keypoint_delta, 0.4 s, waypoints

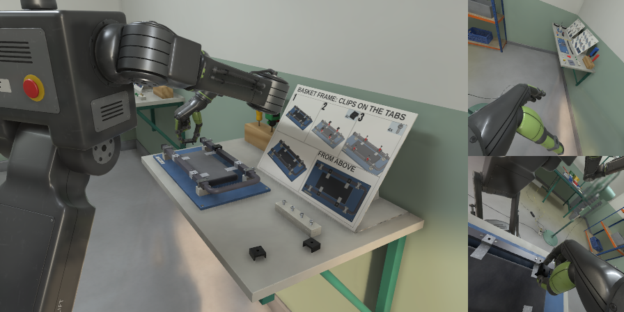R -148 367 1055, 0 100 2, -95 0 -30, 11, tips 16 29 124, 16 67 125, 6 45 63, -10 43 56, -22 42 50. L -707 99 1177, 68 65 36, 64 -27 -72, 96, tips 15 12 123, 21 -106 124, 4 -106 125, -13 -107 122, -28 -104 102. Base. Camera 467, 0 37 93, 100 0 0

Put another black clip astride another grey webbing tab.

R461524491486501499510501499t501514496i502486496m500500500r500500500l500500500 L500500500499500500499500500 B500500500
